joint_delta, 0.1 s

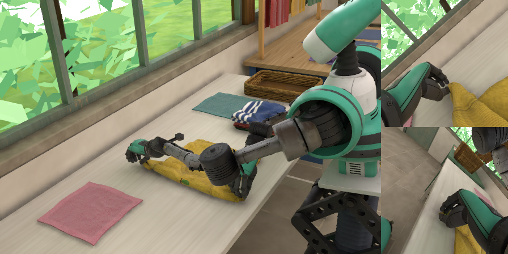R joints 54 17 -79 112 49 -54 1, 296 182 29, 1 17 -99, 7 98 17, 6, tips 15 37 124, 21 58 125, 4 59 125, -13 58 121, -27 60 109. L joints 72 34 -78 62 34 -20 44, 748 177 36, 41 -11 -90, -88 21 -43, 6, tips 15 -37 124, 21 -58 125, 4 -58 125, -13 -57 122, -27 -59 110. Torso joints 236. Base. Camera -233 1239 880, 51 -74 -45, -84 -54 -7

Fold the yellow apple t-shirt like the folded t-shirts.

R499500499503497499503509t500493501i500504500m500504500r500505500l500505500 L504494496488508504494509t500507501i500495500m500496500r500494500l500495500 B500500500
